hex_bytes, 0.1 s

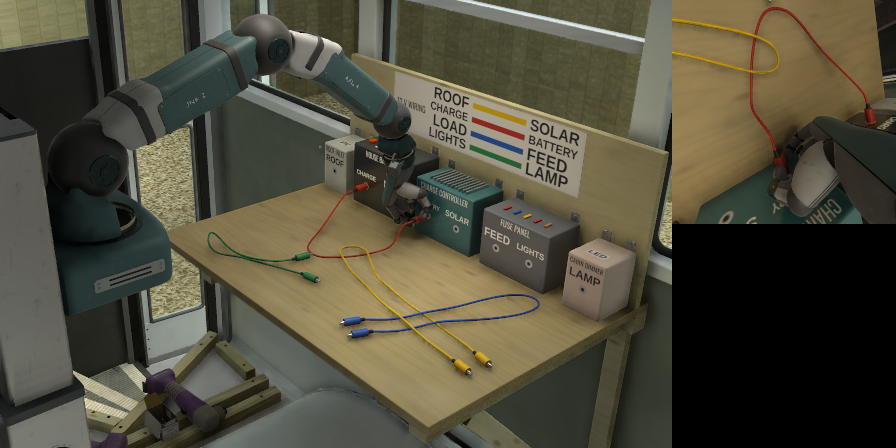R 187 763 1588, 70 70 -13, -57 66 49, 3, tips 18 33 107, 20 57 108, 6 45 62. Base. Camera 806, 0 44 90, 100 -1 0

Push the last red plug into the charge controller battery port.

7FF80980E800800800FFF800800800800800800800800800800800800
